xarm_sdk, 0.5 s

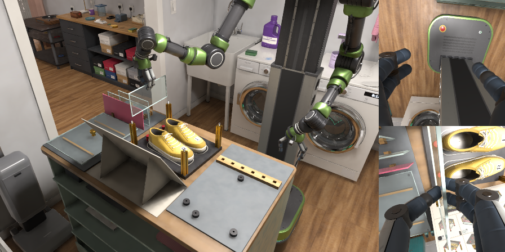R 524 -488 1154, -4 17 -98, 8 98 17, 0, tips 0 -7 145, 12 8 146, -12 8 146. L 186 141 827, 0 0 -100, 0 -100 0, 83, tips 0 51 145, 12 -49 147, -12 -50 146. Base. Camera 1411 401 1748, -67 -49 -55, -59 81 0
right.set_servo_cartesian([524.0, -488.2, 1153.8, 170.3, -2.7, 175.9])
right.set_gripper_position(0)
right.move_thumb(0.0, -6.9, 144.5)
right.move_index(11.5, 7.8, 146.3)
right.move_middle(-11.5, 7.9, 146.0)
left.set_servo_cartesian([186.4, 140.8, 826.9, -179.8, 0.3, 0.0])
left.set_gripper_position(562)
left.move_thumb(0.0, 51.0, 145.1)
left.move_index(11.5, -49.4, 146.6)
left.move_middle(-11.5, -49.5, 146.4)
base.move(0.0, 0.0, 0.0)

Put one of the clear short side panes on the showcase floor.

right.set_servo_cartesian([523.8, -488.0, 1137.3, 170.3, -2.6, 176.2])
right.move_thumb(0.0, 18.1, 130.5)
right.move_index(11.5, -13.9, 134.6)
right.move_middle(-11.5, -13.1, 135.0)
left.set_servo_cartesian([185.8, 140.2, 827.2, -179.8, 0.2, 0.0])
left.set_gripper_position(563)
left.move_thumb(0.0, 51.3, 145.1)
left.move_index(11.5, -49.3, 146.5)
left.move_middle(-11.5, -49.6, 146.2)
